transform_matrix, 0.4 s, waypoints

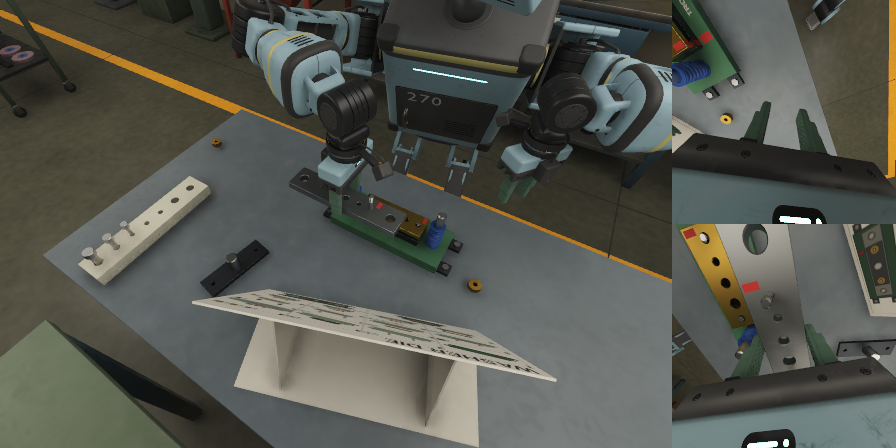R 535 -115 142, 0 0 -100, 98 -19 0, 56. L 386 198 131, 0 0 -100, -67 74 0, 37. Base. Camera 961 49 650, -56 -25 -79, -38 93 -2
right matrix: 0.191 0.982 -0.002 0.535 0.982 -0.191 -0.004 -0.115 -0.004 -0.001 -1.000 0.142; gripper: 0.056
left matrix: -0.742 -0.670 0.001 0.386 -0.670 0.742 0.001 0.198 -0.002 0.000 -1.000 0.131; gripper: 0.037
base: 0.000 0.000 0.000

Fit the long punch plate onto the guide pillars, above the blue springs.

right matrix: 0.183 0.983 -0.002 0.479 0.983 -0.183 -0.003 -0.033 -0.004 -0.001 -1.000 0.164; gripper: 0.046
left matrix: -0.742 -0.670 0.002 0.385 -0.670 0.742 0.000 0.198 -0.002 -0.001 -1.000 0.131
